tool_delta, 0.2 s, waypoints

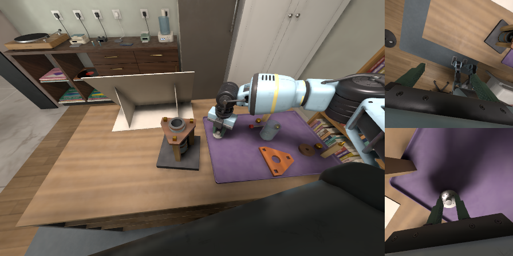R 123 476 377, 0 100 0, 86 0 -51, 28. L -343 121 46, 0 100 0, 97 0 26, 110. Base. Camera 504, 0 76 65, 100 0 0

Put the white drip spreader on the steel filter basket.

R500500500500500500472 L500500500 B500500500
